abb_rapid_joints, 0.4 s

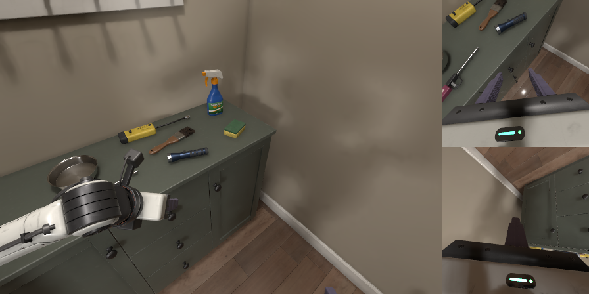R joints -48 -5 5 128 11 -28 -15, 328 -251 758, 79 0 -61, 0 100 0, 0. L joints 34 49 -50 136 27 -93 63, 448 200 915, 59 0 -81, 0 -100 0, 73. Torso joints 389. Base. Head 6 40. Camera 155 8 1367, 76 8 -65, 10 -100 0
T_ROB_R: MoveAbsJ [-47.8,-5.4,4.7,127.7,11.4,-28.3,-14.6], vmax, fine, tool0;
T_ROB_R: g_MoveTo 0.0;
T_ROB_L: MoveAbsJ [33.6,49.0,-49.9,136.2,27.0,-93.0,63.2], vmax, fine, tool0;
T_ROB_L: g_MoveTo 72.8;
Set_torso [388.5];
Set_base [0.0,0.0,0.0];
Set_head [5.7,40.2];

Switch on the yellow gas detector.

T_ROB_R: MoveAbsJ [-47.8,-5.1,4.8,127.5,11.6,-28.1,-14.6], vmax, fine, tool0;
T_ROB_R: g_MoveTo 0.3;
T_ROB_L: MoveAbsJ [33.8,48.5,-50.1,136.0,26.7,-93.3,63.2], vmax, fine, tool0;
Set_base [56.4,-3.6,-7.3];
Set_head [5.7,40.1];
